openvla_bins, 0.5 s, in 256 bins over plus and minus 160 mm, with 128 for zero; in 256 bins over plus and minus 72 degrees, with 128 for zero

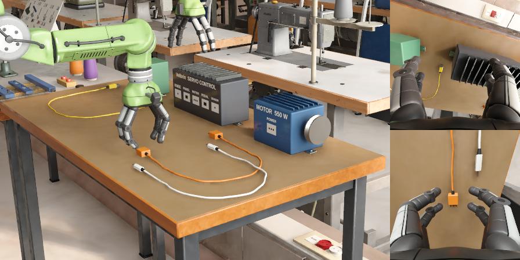R -126 22 1611, 4 95 31, -85 20 -49, 52, tips 18 -34 146, 18 34 146, -18 34 146, -18 -34 146. L -12 -265 2033, 4 95 31, 72 19 -67, 126, tips 18 74 147, 18 -74 147, -18 -74 147, -18 74 147. Base. Camera 573, -3 -95 -31

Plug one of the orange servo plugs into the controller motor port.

134 151 134 128 128 128 69 128 133 128 128 125 128 128 125 128 128 132 128 128 128 128 128 128 128 255 128 128 128 128 128 128 128 128 128 128 128 128 128 128 128
